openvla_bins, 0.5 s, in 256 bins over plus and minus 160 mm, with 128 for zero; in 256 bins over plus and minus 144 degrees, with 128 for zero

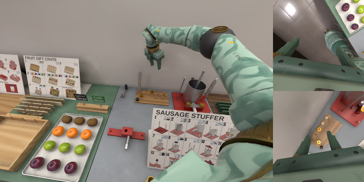R 122 -161 698, 24 55 80, 64 52 -56, 50. L -511 259 138, 0 72 70, 87 -34 36, 110. Base. Camera 625, 0 -72 -69

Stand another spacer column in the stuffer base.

58 130 150 129 122 121 115 128 128 128 128 128 128 255 128 128 128
